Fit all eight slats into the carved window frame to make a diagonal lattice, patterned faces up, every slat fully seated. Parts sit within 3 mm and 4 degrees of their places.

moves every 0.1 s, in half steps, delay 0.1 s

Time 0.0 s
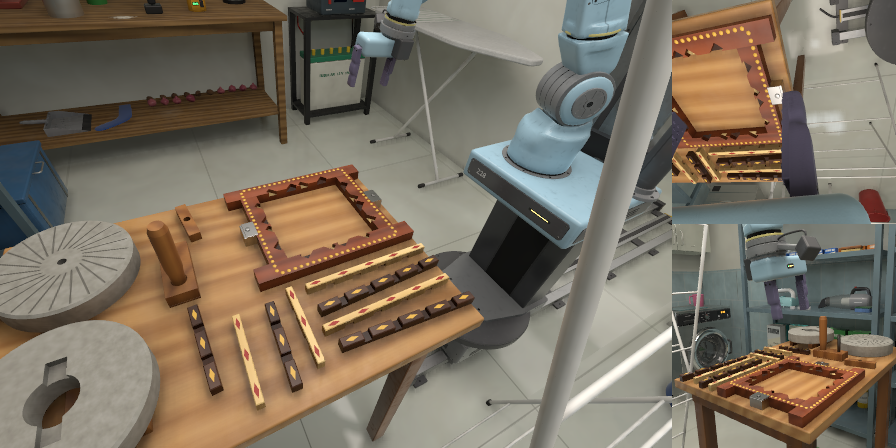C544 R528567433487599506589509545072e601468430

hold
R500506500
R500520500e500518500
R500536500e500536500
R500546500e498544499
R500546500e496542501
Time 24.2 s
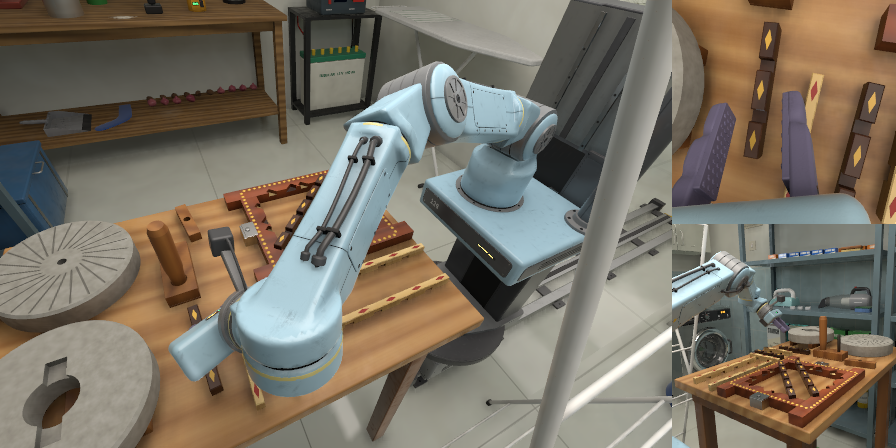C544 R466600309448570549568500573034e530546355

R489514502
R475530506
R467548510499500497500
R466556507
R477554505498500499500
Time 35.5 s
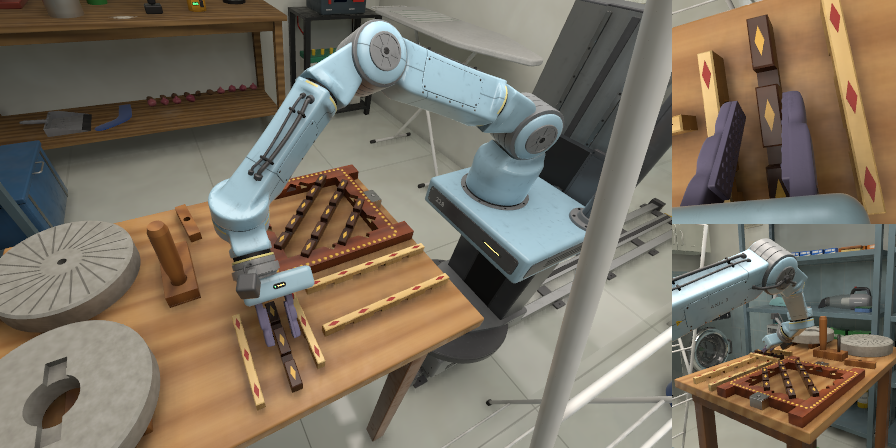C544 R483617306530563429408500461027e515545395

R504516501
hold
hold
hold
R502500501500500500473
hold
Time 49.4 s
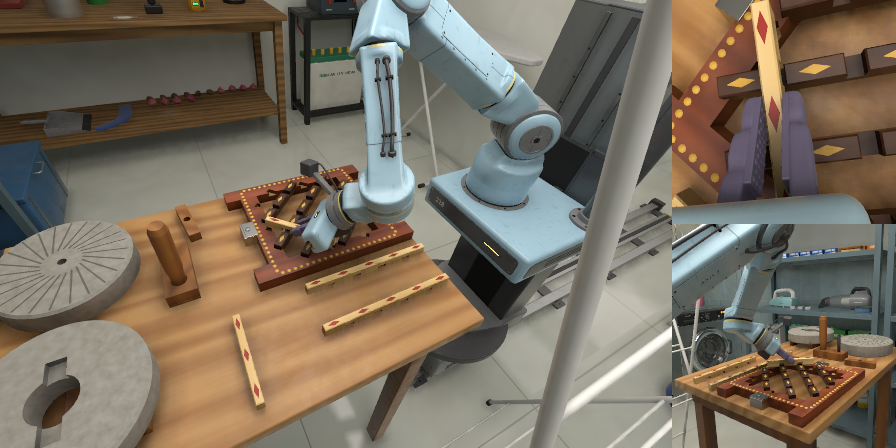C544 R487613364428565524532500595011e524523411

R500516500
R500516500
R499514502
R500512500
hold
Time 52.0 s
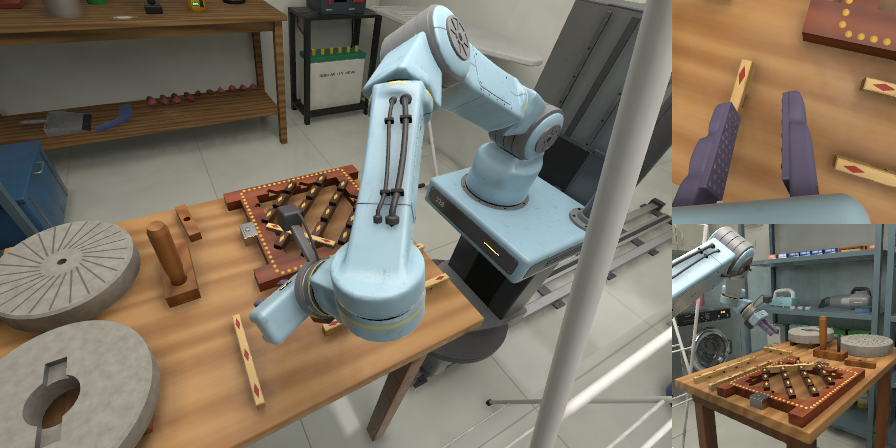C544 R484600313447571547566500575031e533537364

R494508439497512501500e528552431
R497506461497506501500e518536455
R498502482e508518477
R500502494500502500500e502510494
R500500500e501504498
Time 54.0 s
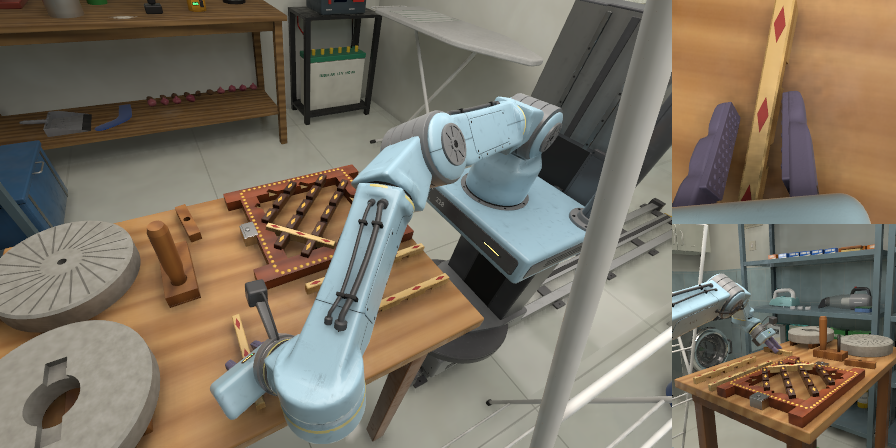C544 R474621306451572550571500570031e533560352

hold
R500500500500498500469
hold
hold
hold
hold
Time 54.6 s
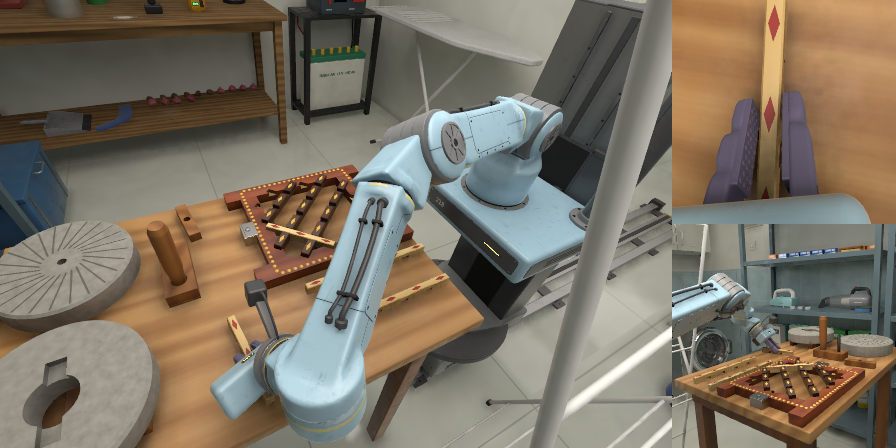C544 R474620306450571549571500571011e533560352

hold
hold
hold
R500482500e497494503
R500458500
R499434504500498500500
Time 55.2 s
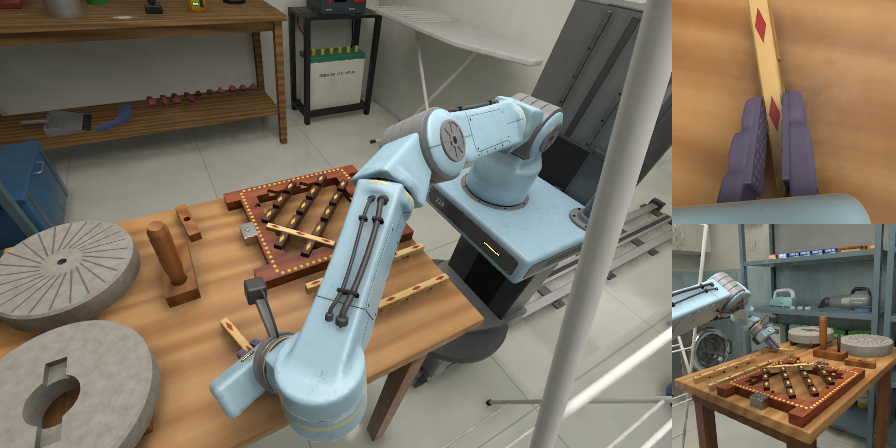C544 R474616306450572549571500571011e533558353

R501422509501494498500
R501426534500490500500
R502442562500488500500e474416580
R503464584501488498500e468426599
R505482595501488498500e472432605
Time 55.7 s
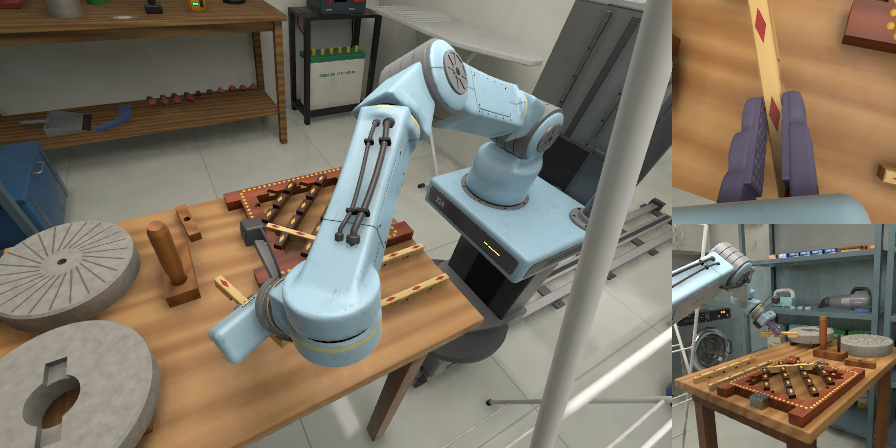C544 R475599318446572544563500577011e529538368

R505492601500488500500e476440606
R505498601500488500500e483450604
R506502599501486498500e488458602
R506502599501486498500e495462600
R506500599501488498500e500464597
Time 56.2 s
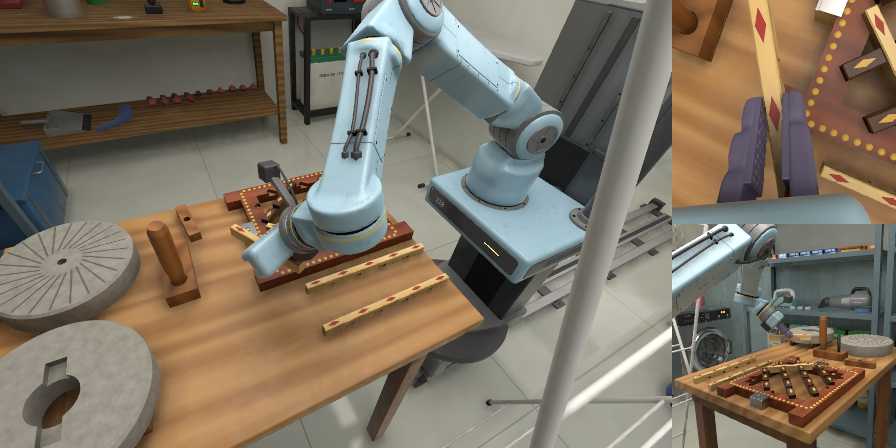C544 R476598345441571537553500585011e525524397

R507502602501488498500e504466597
R507502602501486498500e511468597
R506502599500486500500e516472594
R506502599500488500500e520476594
R506504599501488498500e523478593
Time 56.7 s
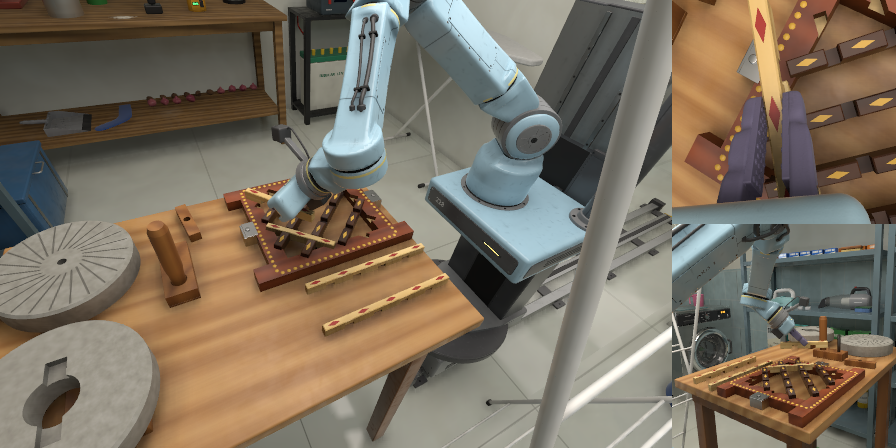C544 R478598373436571529542500591011e528516423

R504508591501488498500e524484584
R505508578500488500500e524488572
R503510558500492500500
R503508541500496500500
R502506520500498500500
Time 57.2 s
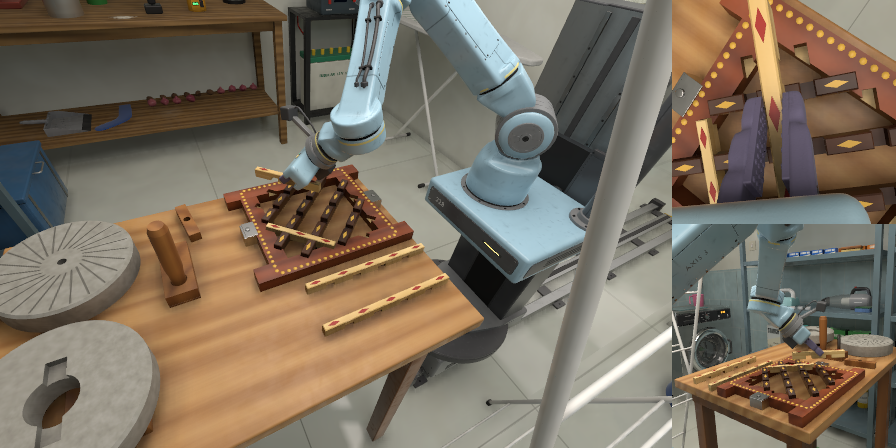C544 R479601392434572523533500594011e534513440

hold
hold
hold
B497500500
B487500500
B472500501
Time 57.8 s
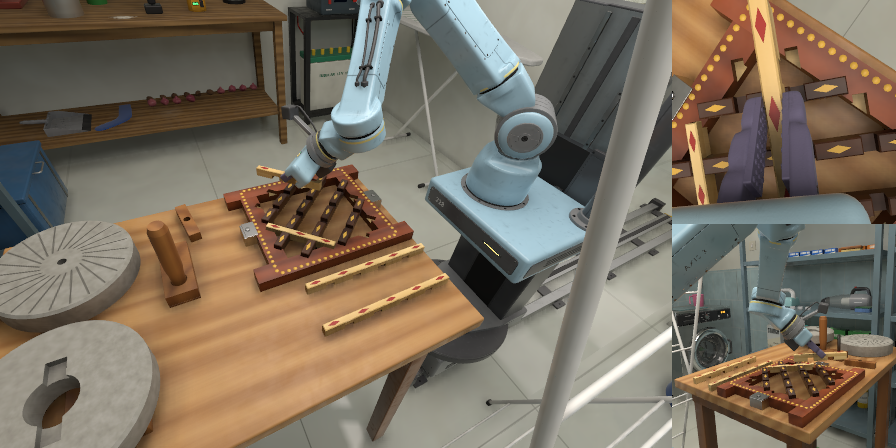C544 R479601393434572523533500594011e536513442

B459500501
B453500501
B456500500
B469500500
B485500500
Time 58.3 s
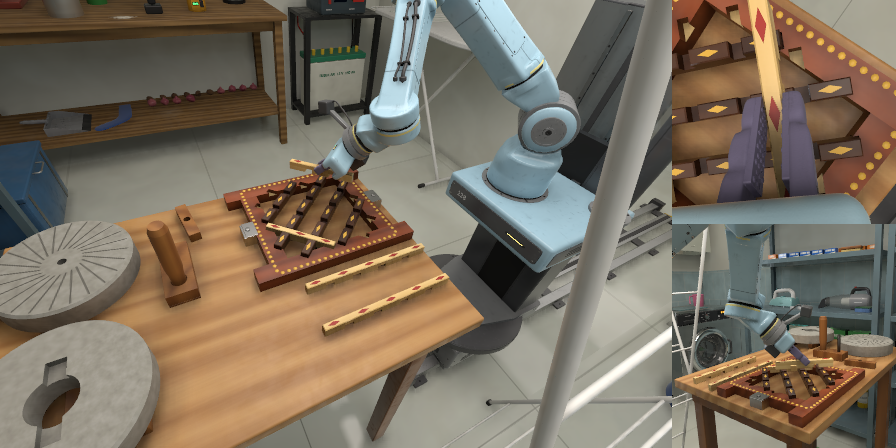C544 R499601403434571523533500594011e555513451

hold
hold
hold
hold
hold
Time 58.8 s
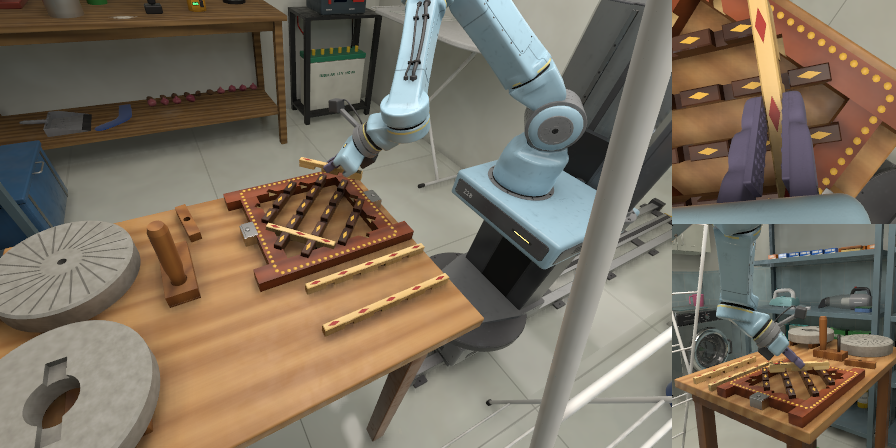C544 R501601403434572523533500594011e556513451

R497518501
R496534501499500502500
R496542499499498502500
R500538500499498502500
R502530501
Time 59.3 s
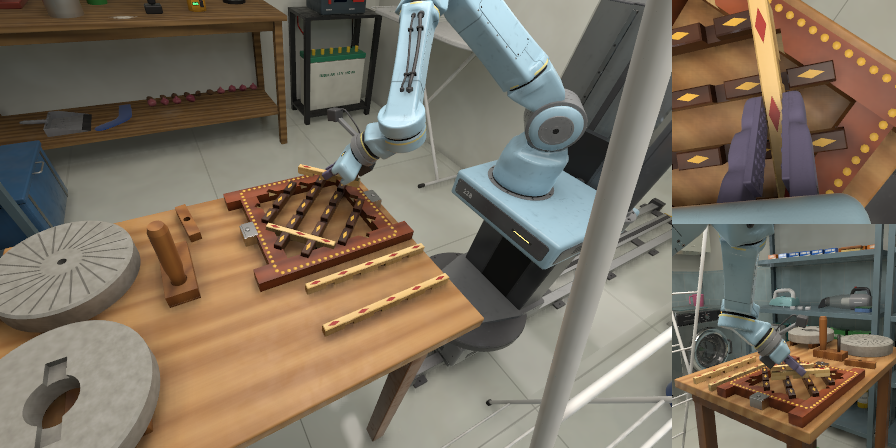C544 R500608403433571523532500595011e551518450

R500522500e487520502
R500516500
R499516502
R500516500
R500516500
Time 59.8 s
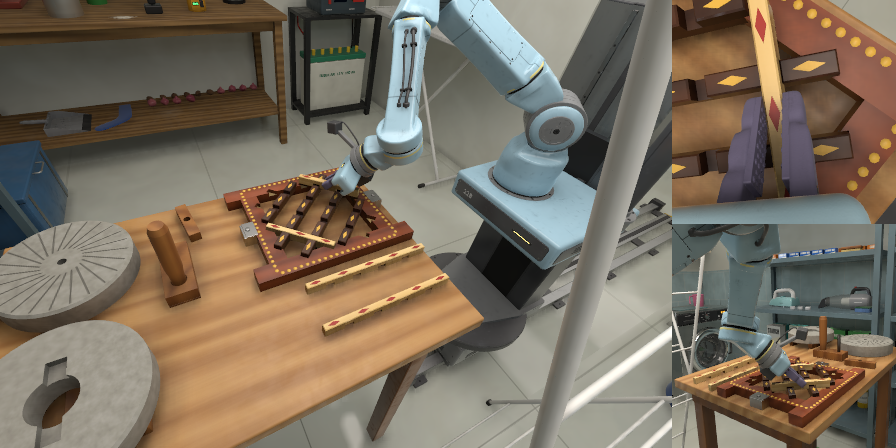C544 R500614403433571522532501595011e549522450

R500514500
R500512500
R500508500
hold
hold
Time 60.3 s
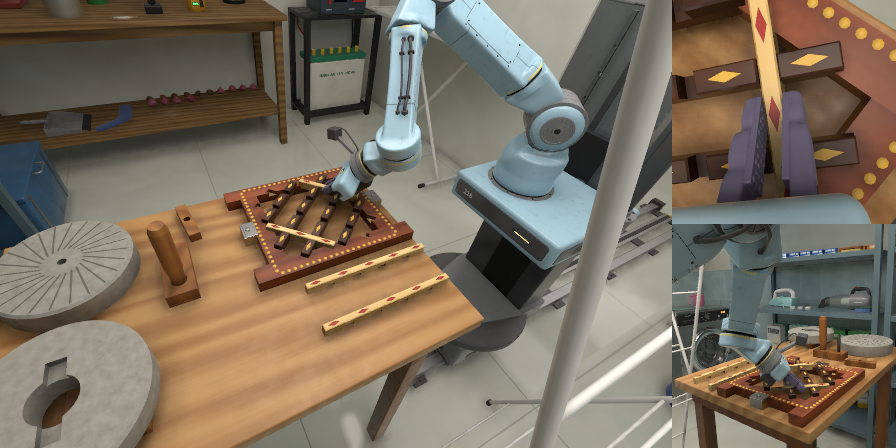C544 R500616403433571522532501595011e547524450

R500504500500500500512
hold
hold
hold
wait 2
R499480502
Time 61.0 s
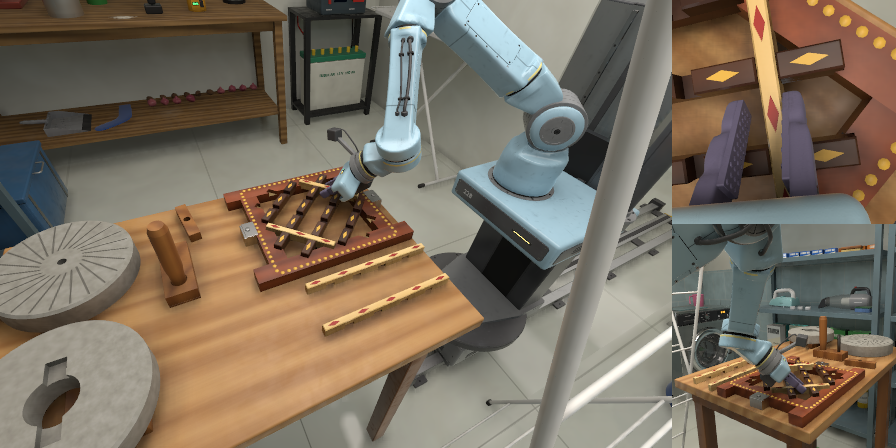C544 R500617403433571522532501595023e547524449

R502460501500498500500e522472510
R507442486500486500500e531460513
R511436463501472503500e537456511
R519450433501462503500e524468493
R527472410501458503500e506484477
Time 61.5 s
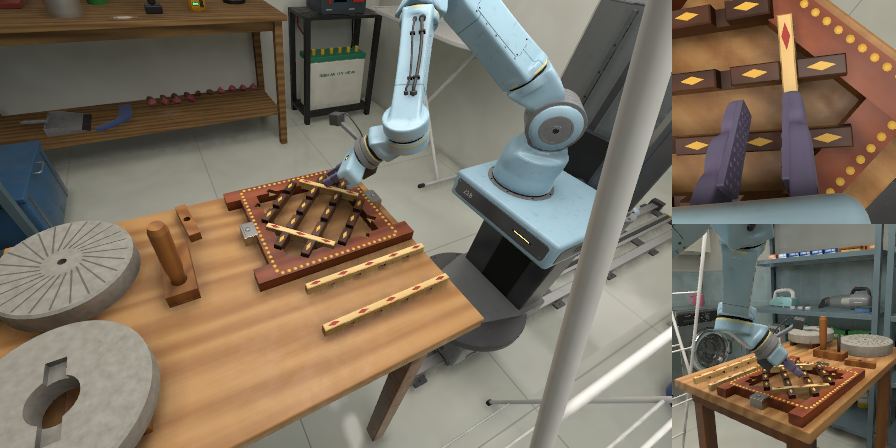C544 R502604398429570513518501598023e555515451

R529488398499458504500e492498468
R533496395499458504500e487508464
R533502395499458502500e482514462
R533506399499460502500e479516463
R531506407499462504500e480518466
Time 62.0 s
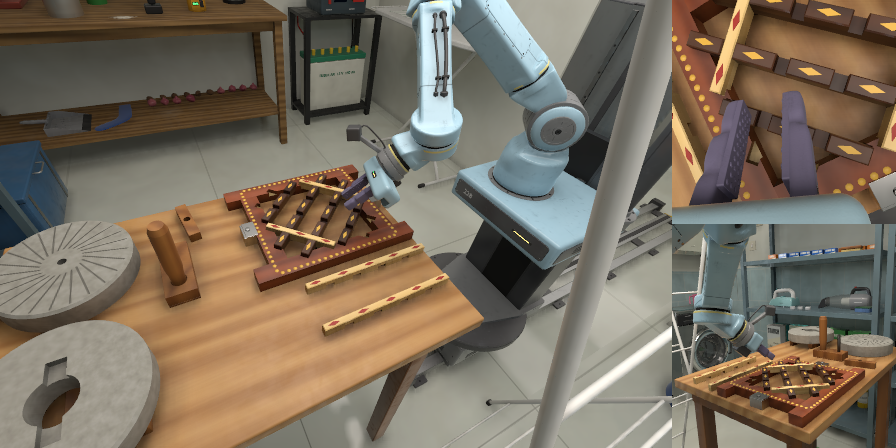C544 R511601370428568484479501598023e551516441

R526508420499468504500e481520470
R518508443497476501500
R513508464498484499500
R508506484500492500500
hold
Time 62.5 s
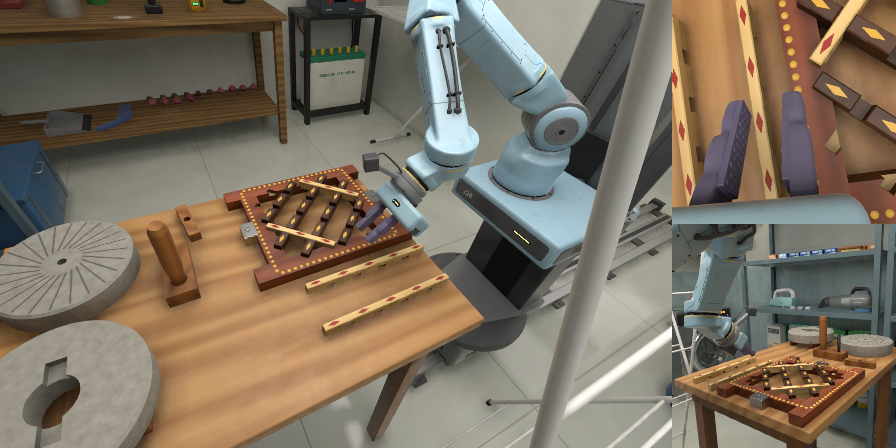C544 R516603354433566467456501590023e547520435

hold
hold
R503510492
R507522486
R509534482
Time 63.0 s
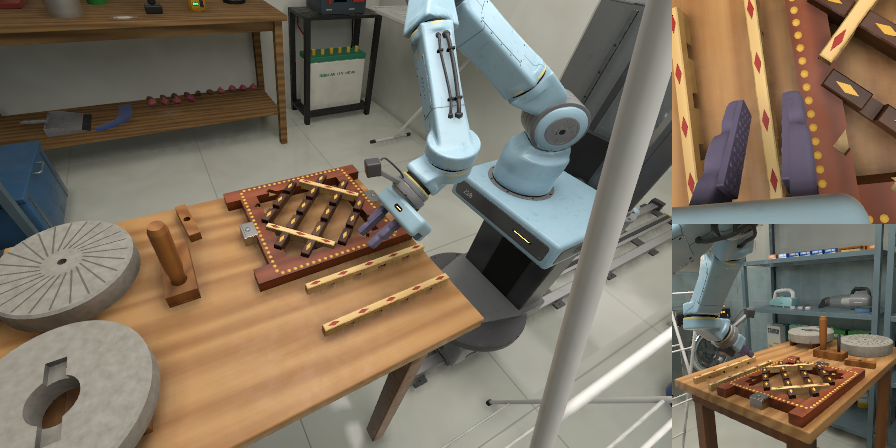C544 R517606352433566467456501590023e546522433

R510542484499500502500
R507540487
R505534493e481532489
R501528498
R500528500
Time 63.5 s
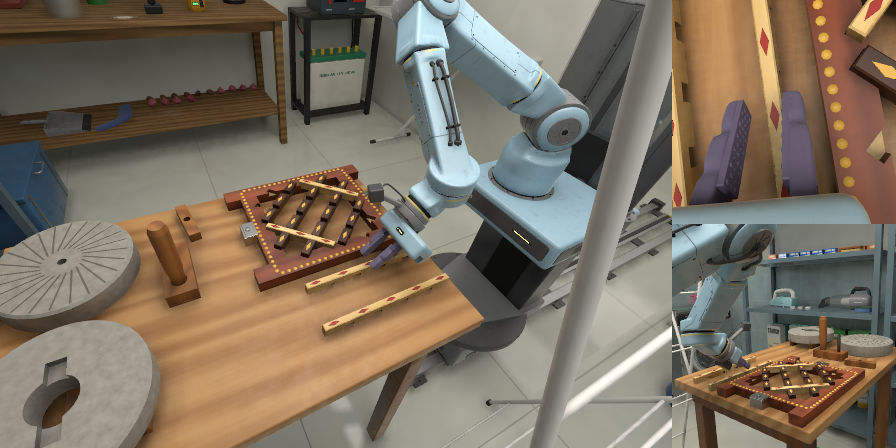C544 R519616349432565467457501590023e541530428

R501522498
R503516497
hold
R500504500
hold
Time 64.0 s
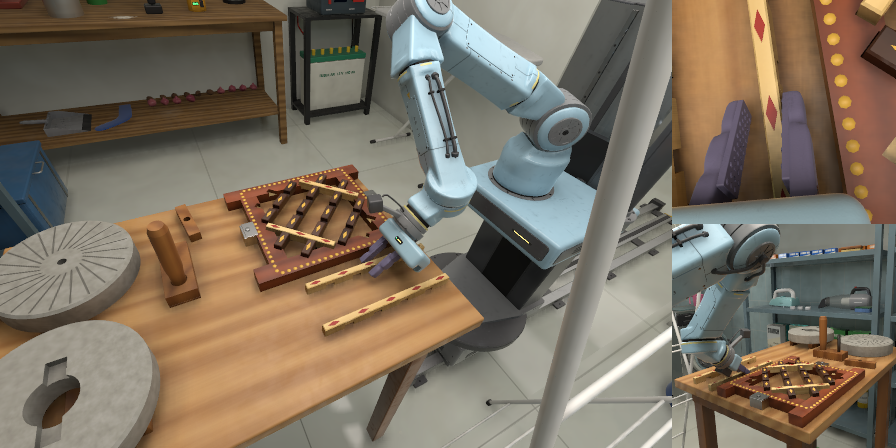C544 R519619349432565467457501590023e540533426

R500500500
R500498500500500500477
hold
R500500500
hold
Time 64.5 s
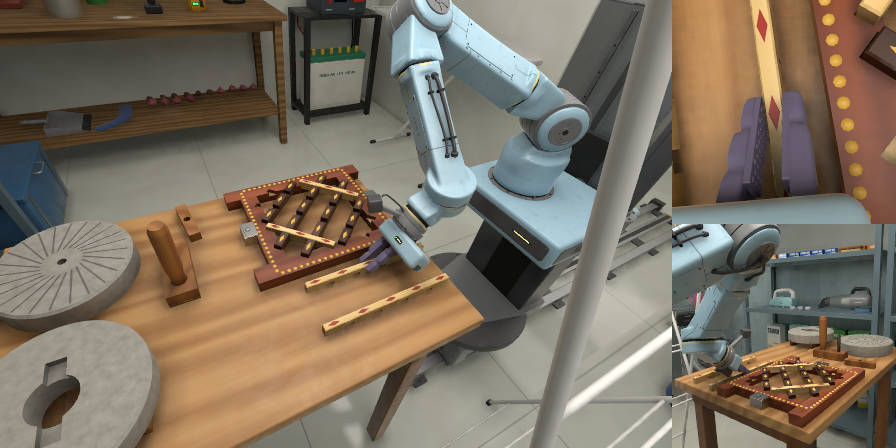C544 R519619349432565467457501590011e540533426

R500498500
R500480500
R500458500500502500500
R499432504500512500500e529450508
R493418513500524500500
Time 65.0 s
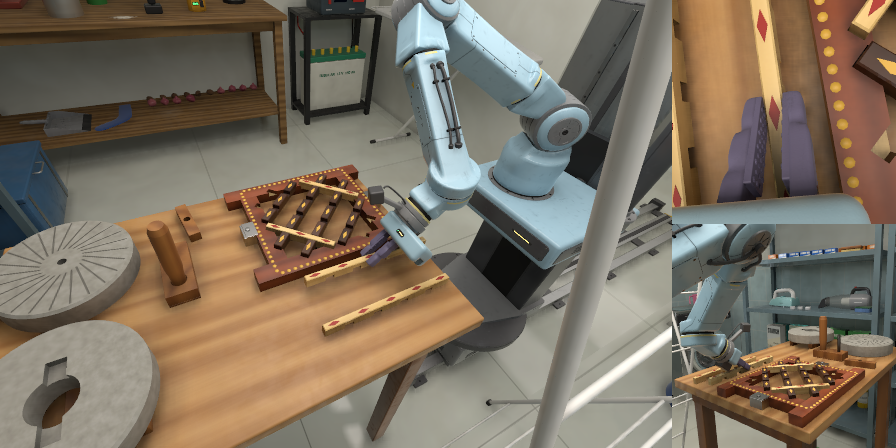C544 R519611349431565469460501592011e544526427

R478424539500534500500
R462440565499540502500e536452525
R451466585499544502500e522472533
R449486590500544500500e512486532
R445496595500544500500e506494530
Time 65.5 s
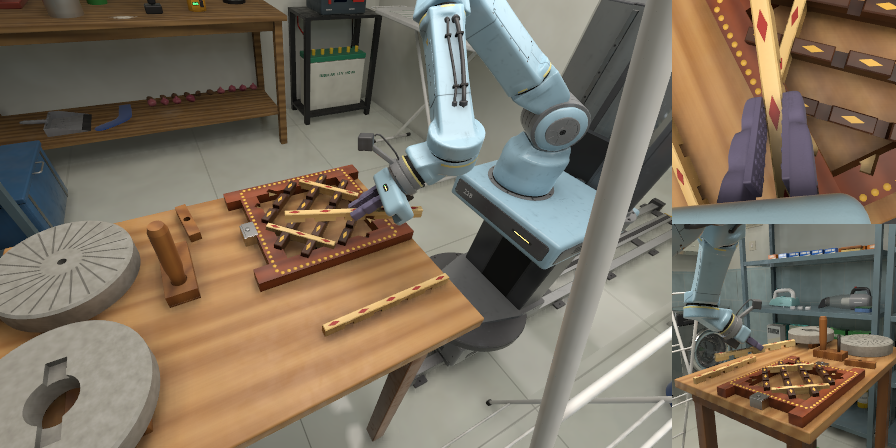C544 R509598367424565496496501600011e552515434

R448502594500542500500e503500529
R455508586500538500500e498504523
R462508572500534500500e497508516
R471508553502526501500e494508511
R482508532502514501500
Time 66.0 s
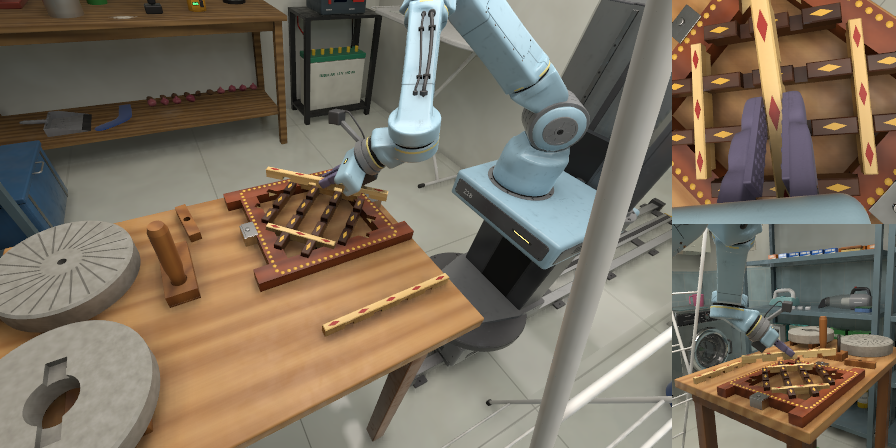C544 R497599388428566521529501596011e551516440

R492504516499508502500
R498502506
R500500500500500500500
hold
R501502498
R501520498
R498538499501498498500
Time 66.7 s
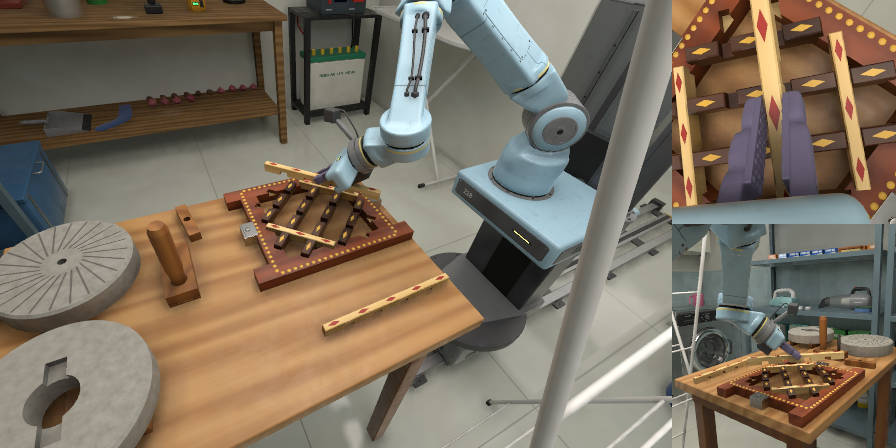C544 R496600390428565524533501595011e550517440

R498546499
R500544500
R502534501e482526498
R500522500
R500518500
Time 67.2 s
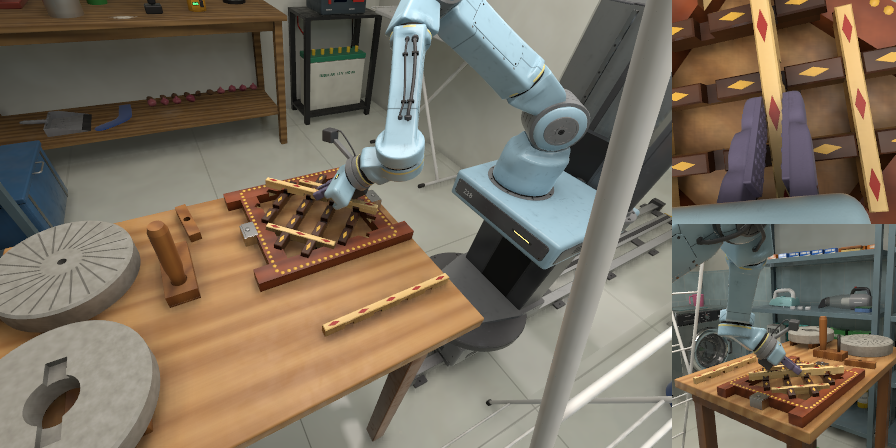C544 R496611390429566523532501595011e545524438

R501516498
R500516500
R500516500
R500514500
R500512500
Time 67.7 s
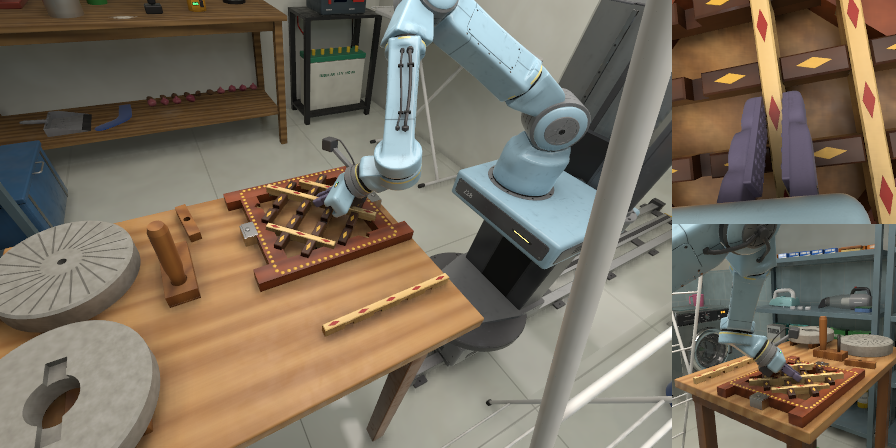C544 R496616390429566524532501595011e543527437

hold
hold
R500506500501500498512
hold
hold
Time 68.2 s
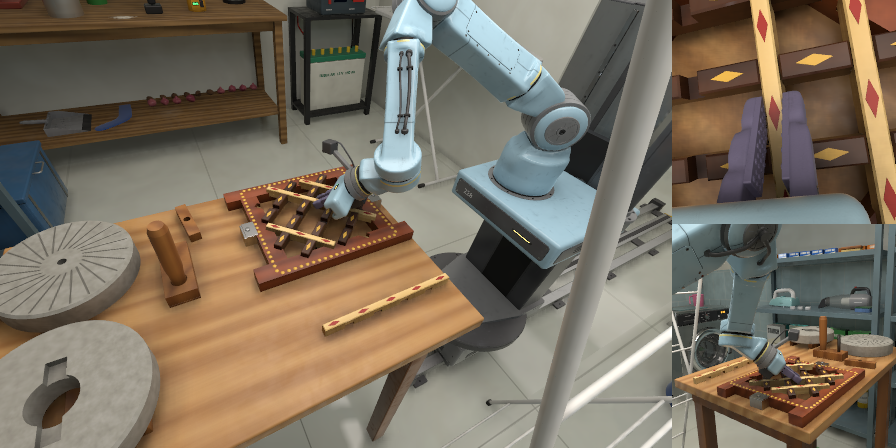C544 R496617390429566524532501595018e543527437

hold
hold
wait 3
R501480503
R502458501500498500500e519474513
R507440487500488500500e528462518
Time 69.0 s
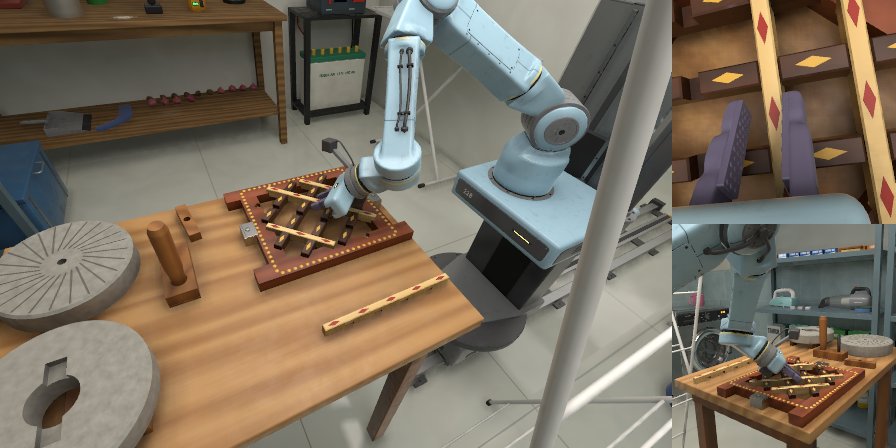C544 R496612390429566523531501595023e545524438

R513436469500476500500e533456514
R528448440499468502500e525464496
R540470417500466500500e512480477
R544488405500466500500e502492465
R548496405500464500500e497500461
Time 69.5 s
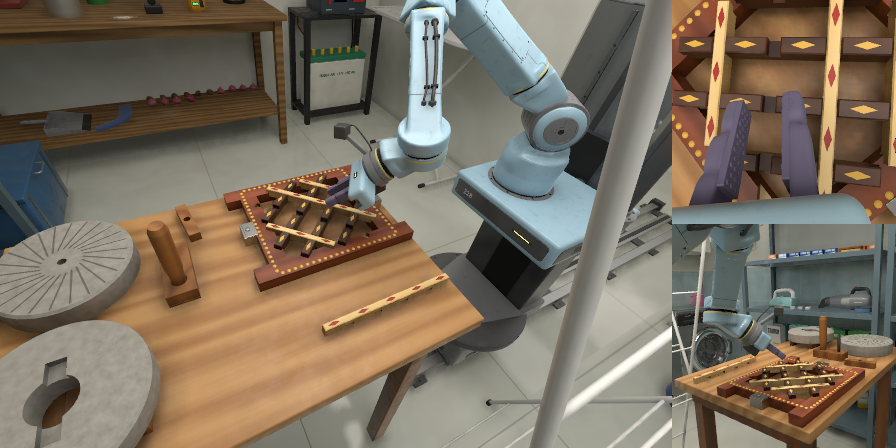C544 R504601373425566503504501600023e550517435

R548500405500464500500e493506459
R549502403500464500500e491510459
R549502403498466499500e492512457
R548504407498466499500e492514457
R542508417500468500500e491516459
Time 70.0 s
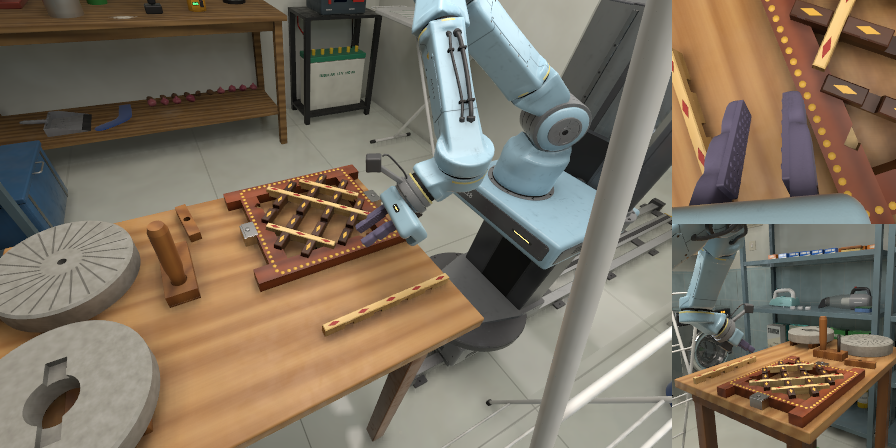C544 R518601347428565477471501596023e548519424

R536510428500472500500e492516463
R527508448500480500500e493516472
R518508466500488500500
R508504484498494499500
hold
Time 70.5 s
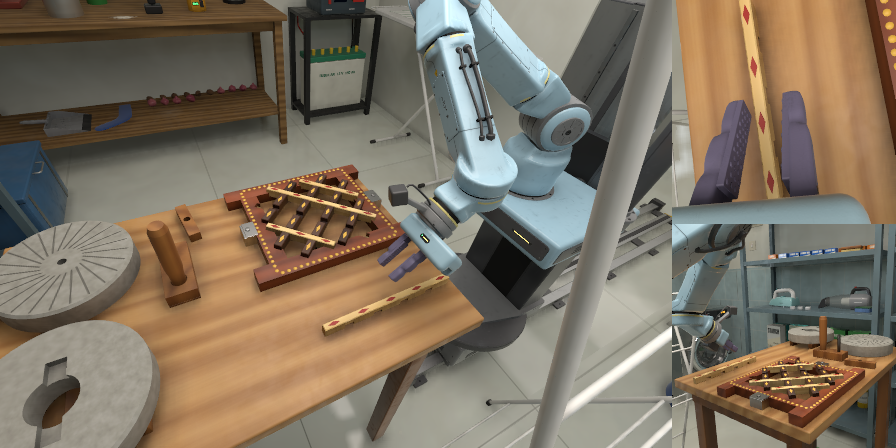C544 R524604334432565466456501590023e546523417

hold
hold
R505510493
R509522486499500502500
R510536482
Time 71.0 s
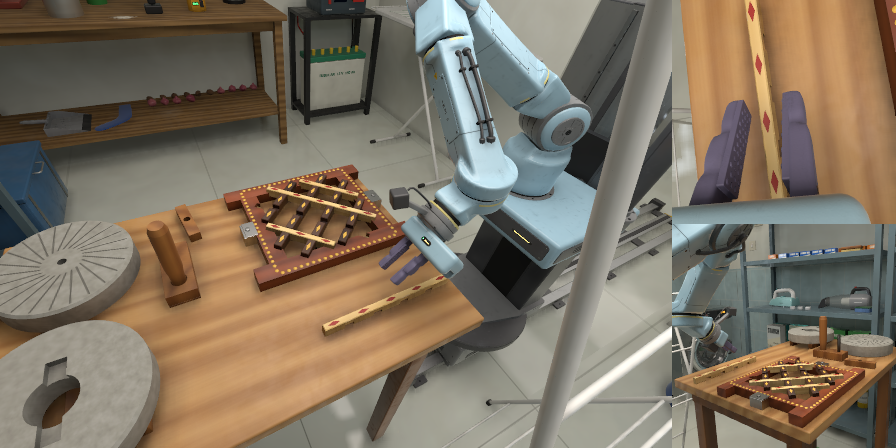C544 R525606333432565465455501590023e546524415

R510542484
R507540487
R505534493e486528485
R503530499e488526492
R500528500e490522492
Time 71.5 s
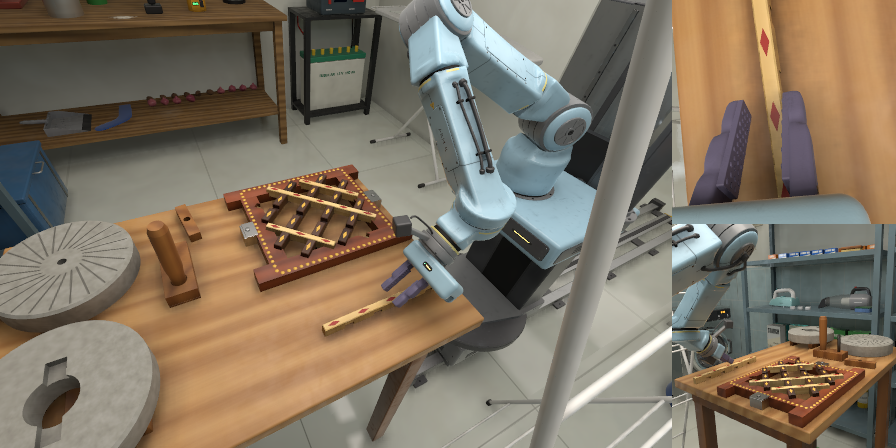C544 R527616330432565465456501590023e542532409

R501522498e493518491
R501516496
hold
hold
hold
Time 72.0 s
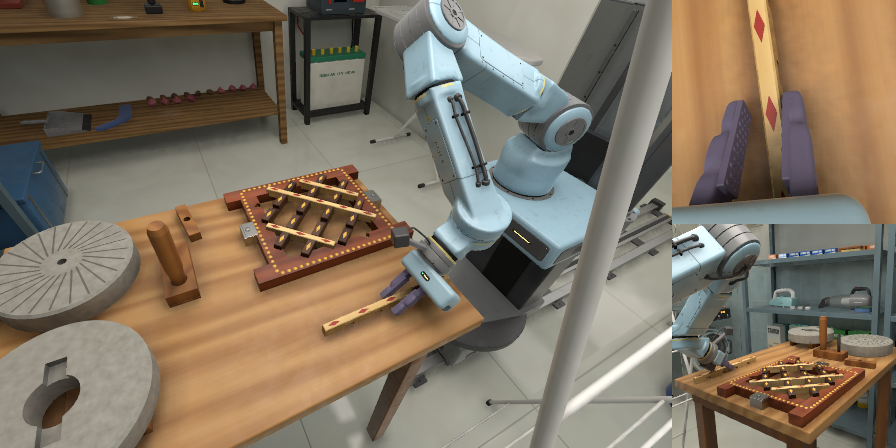C544 R527619329432565465456501590023e541535407

R500500500
R500500500500500500477
hold
hold
hold
R500496500
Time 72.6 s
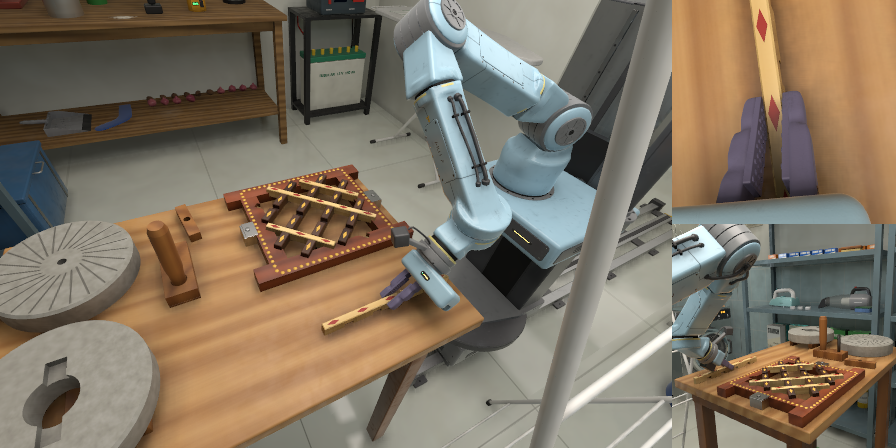C544 R527620329432565465456501590011e541535407

R500480500
R500458500
R499434504500510500500e525452513
R492418512500520500500e533442514
R472424537500528500500e530446523
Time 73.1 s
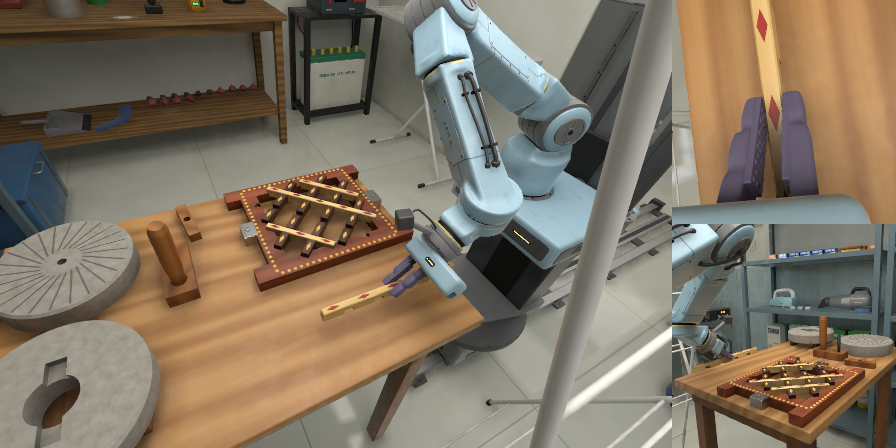C544 R526606331430565470462501592011e546525410

R452442564500534500500e523456538
R441466579500536500500e513472541
R437484584501538503500e505486540
R433494589501538503500e499494538
R435498589500536500500e499498538
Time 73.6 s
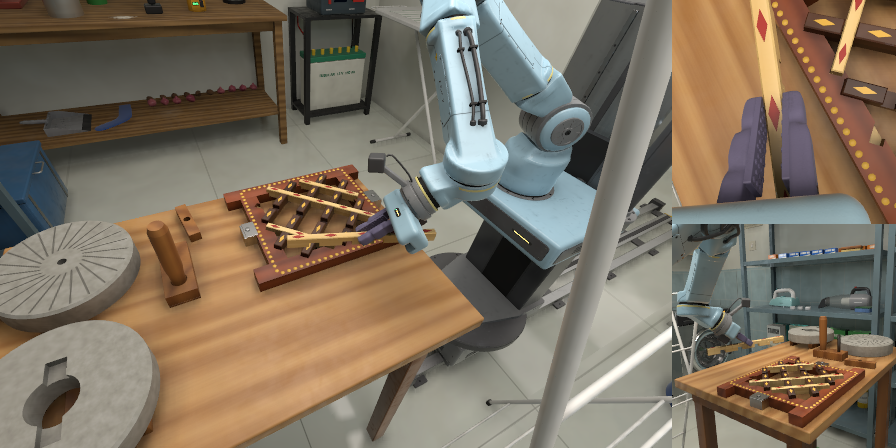C544 R510597351424564496495501600011e549518421

R437500588500536500500e496500535
R437504588500536500500e495504532
R445508578500532500500e493508525
R453508566500528500500e493512521
R464508547500522500500e493510513
